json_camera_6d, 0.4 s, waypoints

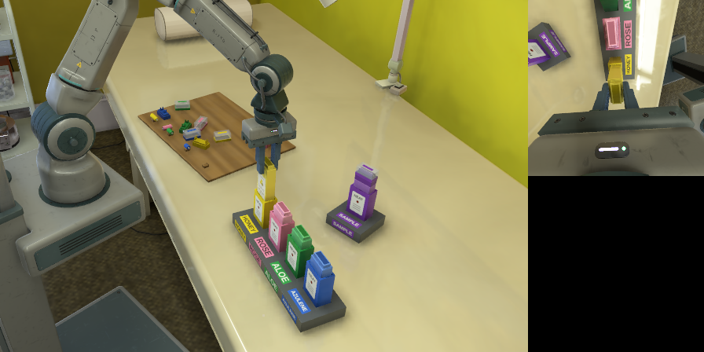R 8 -22 1207, -4 81 59, -90 22 -37, 23. Base. Camera 886, 4 -81 -59
{"arm": {"position": [0.008, -0.022, 1.207], "rotation": [0.429, 0.542, -0.722, -0.903, 0.224, -0.368], "gripper": 0.023}, "base": [0.000, 0.000, 0.000]}

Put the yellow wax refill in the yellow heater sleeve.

{"arm": {"position": [0.006, 0.025, 1.242], "rotation": [0.429, 0.542, -0.723, -0.903, 0.224, -0.367], "gripper": 0.020}, "base": [0.000, 0.000, 0.000]}
